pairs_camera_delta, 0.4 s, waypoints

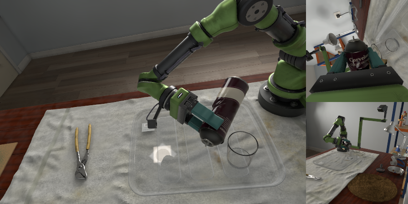R 152 66 501, 76 55 -35, 6 48 87, 64. Camera 615, -18 -70 -69

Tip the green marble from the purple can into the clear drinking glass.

position x=+26 y=+4 z=-8 rotation rx=-9.6 ry=+15.2 rz=+1.0 grip=-10
